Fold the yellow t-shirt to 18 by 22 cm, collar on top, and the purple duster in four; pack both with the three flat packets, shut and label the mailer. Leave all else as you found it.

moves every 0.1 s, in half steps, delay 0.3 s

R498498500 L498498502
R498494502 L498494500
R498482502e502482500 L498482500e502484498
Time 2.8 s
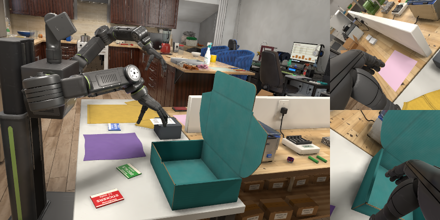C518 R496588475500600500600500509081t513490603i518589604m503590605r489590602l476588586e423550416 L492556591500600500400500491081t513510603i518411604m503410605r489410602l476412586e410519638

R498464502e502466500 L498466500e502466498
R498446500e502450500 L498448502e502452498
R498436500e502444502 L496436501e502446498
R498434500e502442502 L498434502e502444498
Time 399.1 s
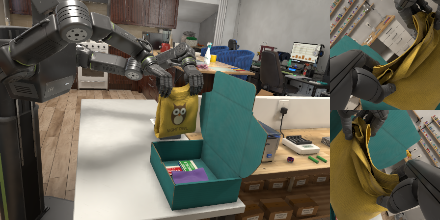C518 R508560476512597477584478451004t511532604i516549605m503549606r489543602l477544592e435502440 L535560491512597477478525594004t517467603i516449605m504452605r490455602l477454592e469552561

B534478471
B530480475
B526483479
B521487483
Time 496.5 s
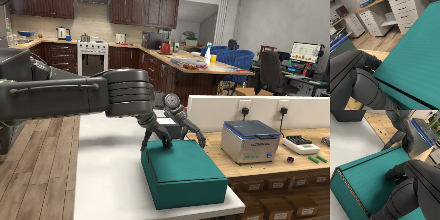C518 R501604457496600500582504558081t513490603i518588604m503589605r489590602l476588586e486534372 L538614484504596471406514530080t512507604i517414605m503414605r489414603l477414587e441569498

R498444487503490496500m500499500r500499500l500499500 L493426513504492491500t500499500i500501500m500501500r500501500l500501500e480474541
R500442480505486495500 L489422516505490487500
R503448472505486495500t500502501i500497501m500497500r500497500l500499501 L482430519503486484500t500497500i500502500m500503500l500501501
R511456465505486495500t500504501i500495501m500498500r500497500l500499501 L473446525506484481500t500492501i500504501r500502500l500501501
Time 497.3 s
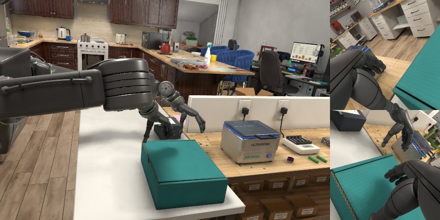C518 R503592452499600503575499566077t513495605i518583606m504586605r489586602l476585587e486527362 L536597490519595476405524521071t512501605i517418606m503417605r489416603l477416588e431565512

R538482440505484493500t500499499i500498499m500496500r500496500l500499501 L410480544505480474500t501489500i500505500m500504500r500504500l500503501
R538486440505484493500t500495498i500500499m500495500r500496500l500499501e494500436 L408484546507480475500t500507499i500496499r500501500l500501500
R537488442505484493500t500490497i500501499m500495500r500495500l500498501e491498437 L410490546507480475500t500502499i500501499m500505500r500504500l500503501
R537490446505486495500t500498499r500496500l500497501 L414494545507480475500t500503499i500499499m500501500r500504500
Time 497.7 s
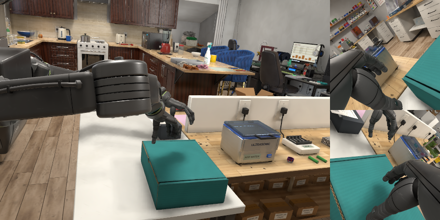C518 R509588443502600506568494573055t513510607i518574606m504580605r489581602l476582589e486527350 L524593498536592483408538510060t513494606i517423606m503420605r489420603l477420590e414566523

R534490451507486495500t500503500i500496500m500496500r500495500l500497501 L418498546507480475500t500487499i500507500m500504500r500505500l500503502
R530494457505488497500t500505500r500497500l500497501 L420502546507480475500t500499500i500503500r500503500
R529494463505488497500i500496500m499496500r500496500l500495502 L420506546507480475500t500491500i500507500m500505500r500503500l500503501
R529494467505490497500t500504500l500494502 L420510546507482475500t500504500i500501500m500502500
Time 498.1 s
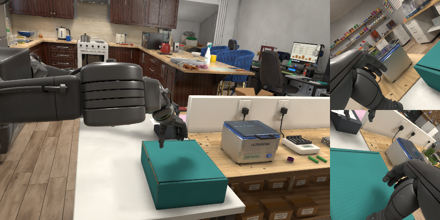C518 R514587436505599509562490578062t513500605i518575605m504575605r489576602l477580590e485526342 L512592505548587491413549502059t513495605i517423605m503424605r489424602l477423591e400566528

R526494468505490495500t500504500i500496500m500496500r500496500l500494501 L420514546507482475500t500502500i500502500m500502500l500501500
R526496470505490495500t500504500 L424520547507480475500m500502500r500502500l500502500
R526496470505490495500t500504500i500496500m500496500r500496500l500496500 L426524549506480477500t500500499i500502500m500503500r500502500l500499499
R526496470503490496500t500504500 L431528552506478477500t500495500i500502500m500501500r500503500l499499499
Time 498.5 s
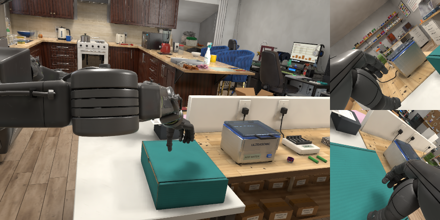C518 R520586429506599513556486582052t513506605i518571605m503571605r489571602l477573592e483528335 L498593514563578501422562494050t513491605i517429605m503428605r489427602l477428593e379570529

R526498468503490496500t500510499i500494499m500497499r500496500l500496500 L436532557508478477500t501484498i500508500m500503500r500503500l499499498
R526498468503490496500t501524495i500487498m500493498 L448536561508478477500t500498500i500501500m500501500l499498499
R527500466505490495500t500502500i500496500m500495500r500496500l500497500 L458540563508478477500t501488498i500507499m500506499r500503500l499501499
R527502466505490497500t500500501m500499501r500496500l500497500e495512483 L467544557506480481500t499506501i500499500m500502500l499500499
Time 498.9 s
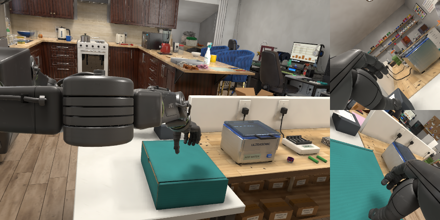C518 R524585425508599515551483584042t513512605i517566605m503567605r489567602l477569592e482529331 L488596522572569510432573489043t513487604i517432605m503430605r489430602l478431593e366580523

R524506468503492496500t500505499i500497500m500497500r500496500l500496500e495514483 L475548548505482485500t499504500i501500500m500502500r500502500l500502499
R519506473503494496500t500499500i500500501m500501500 L483544537504486489500
R514506480t500507499i500496500m500497500 L489536526504490491500l500501500
R508502487t499494501i500502500m500499500 L493522515t500501500
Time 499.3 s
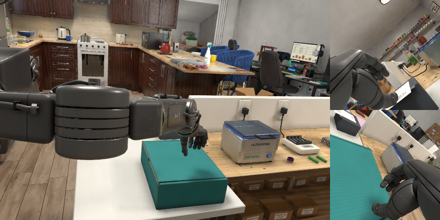C518 R528586420508598517546481587031t513519604i518561605m503563605r489563602l477565592e481531328 L483602531577560519442580486035t513482604i517435605m503434605r489433602l477431592e361592512

R503500493500498500500 Li499500500
hold
L498500500
hold
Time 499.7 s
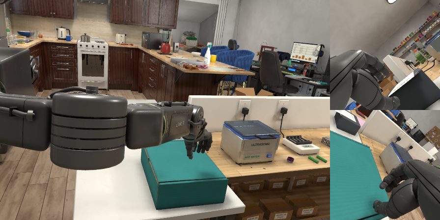C518 R531587417509598518544479587025t513522604i517559605m503561605r489561602l477563592e481533326 L481607536579556525446583484040t512487604i518434605m503434605r489433603l477432592e362602502

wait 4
R498498500
hold
hold
L506502501500500498500t501497500i500501500r500501500
R496498499 L512506502501500494500t501492500i500504500m500502500r500503500l500502500
L522510504500500492500t500499500i500501500m500500501
L528512505502500488500t500495500i500503500m500502500r500503500l500503500
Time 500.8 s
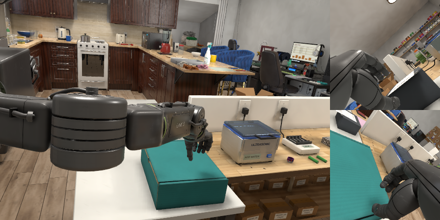C518 R531587417509598518544480588030t512518604i518560605m503561605r489561602l477563592e481534326 L481608536579556525447583484040t512487604i517434605m503434605r489433603l477432592e362603501

L531512508503498486500t500501500m500502500
L535510509503498486500t500498500m500501500r500503500l500503500
L535508509t500493499i500504500m500502500
L537506509501500494500t500498500i500503500m500505500r500503500l500503500
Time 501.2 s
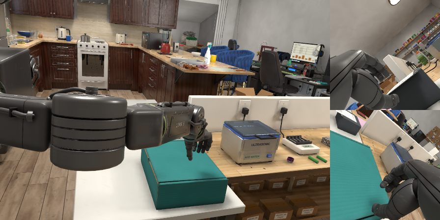C518 R531587417509598518544480588030t512518604i518560605m503561605r489561602l477563592e481534326 L485609537582552525451586484034t513482604i517437605m503435605r489436603l477435592e369608496

L537504509t500498500m500502500
L535502509t500502501m500502500r500502500l500502500
L529502508t500499500i500501500
L521500506t500494499i500504500m500502500r500504500l500504500
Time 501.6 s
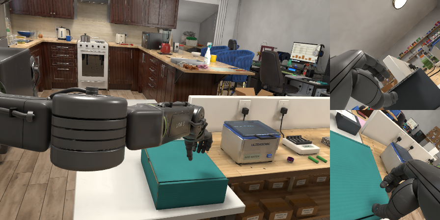C518 R531587417509598518544480588030t512518604i518560605m503561605r489561602l477563592e481534326 L491611539584547526455588485026t513479604i517441605m503439605r490440603l477438592e378611493

L511496504t500497500m500505500
Lt500496500i500502500m500501500
Lt500501501m500502500
Lt500499500i500502500
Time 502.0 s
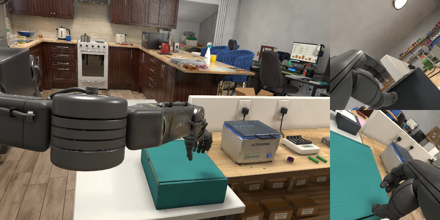C518 R531587417509598518544480588030t512518604i518560605m503561605r489561602l477563592e481534326 L496611540585547526456588485022t513477604i517443605m503440605r490442603l477441592e382611494

Li501503500m500503500r500503500l500503500
Lt500498500i500501500m500501500
Lt500493498i500503499m500502499
Lt500501500i500501500m500501500
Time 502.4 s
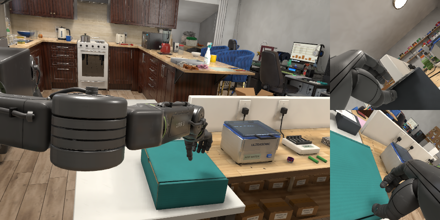C518 R531587417509598518544480588030t512518604i518560605m503561605r489561602l477563592e481534326 L496611540584547526456588485019t513476604i517445605m503443605r490444602l477443592e382610494

Lt500497499i500503500m500502500r500503500l500503500
Lt500501501i500500501
Lt500498501i500503500m500505500
Lt500501500i500501500m500501500
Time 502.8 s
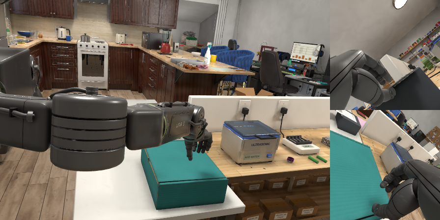C518 R531587417509598518544480588030t512518604i518560605m503561605r489561602l477563592e481534326 L496611540584547526456588485014t513472604i517448605m503445605r490447602l477445592e382610494

Lt500493498i500506498m500502499
Lt500499500i500501500m501500500
Lt500495499i500503499m500502500r500503500l500503500
Lt500502501i500499501m500501501l500502500
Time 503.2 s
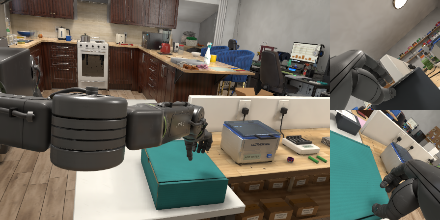C518 R531587417509598518544480588030t512518604i518560605m503561605r489561602l477563592e481534326 L496611540584547526456588485010t513472604i517450605m503448605r490450602l477448592e382610494

Lt500499501i500502501m500504501l500503500
Lt500501500i500499500m500500499
Lt500493498i500504499m500502499
Lt500498499i500502499m500501499
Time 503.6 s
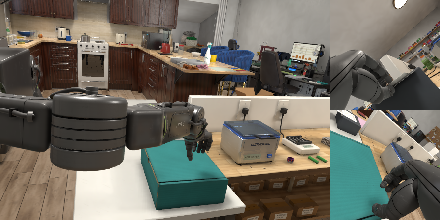C518 R531587417509598518544480588030t512518604i518560605m503561605r489561602l477563592e481534326 L496611540584547526456588485006t513469604i517452605m503450606r490452603l476450592e382610494

Lt500494498i500504499m500503500
Lt501490497i500507498m500504499r500506500l500505500
Lt501488496i499508498m500504499
Li499508497r500505499
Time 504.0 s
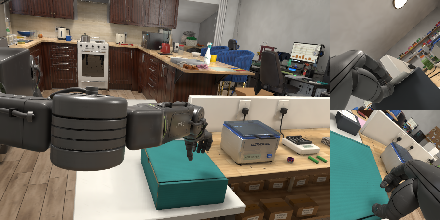C518 R531587417509598518544480588030t512518604i518560605m503561605r489561602l477563592e481534326 L496611540584547526456588485001t513466603i518454605m504451605r490453602l476451592e382610494

Lt501488495r501504498l501502500
Li500508497r501505498
Lr501504498
Ll500501500
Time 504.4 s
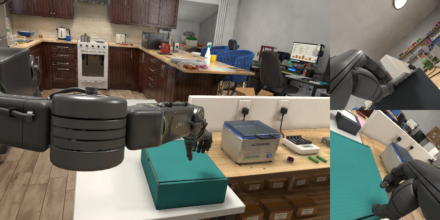C518 R531587417509598518544480588030t512518604i518560605m503561605r489561602l477563592e481534326 L496611540585547526456588485000t513465603i517455605m503454604r489455603l477456592e382610494

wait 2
L500494500497500504500
L500490500497500506500
L504482501496500509500
L504480501495500513500
L506476501495500513500
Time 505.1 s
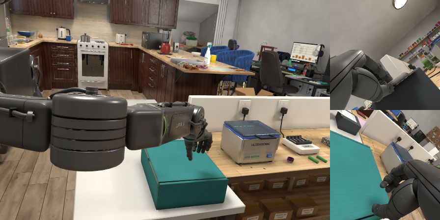C518 R531587417509598518544480588030t512518604i518560605m503561605r489561602l477563592e481534326 L496610540584548526455588485000t513465603i518455605m503454604r490456603l477458592e382610496

L506476501495500513500
L506474501498500510500
L508476501498500510500
L508476501499500508500r500501500
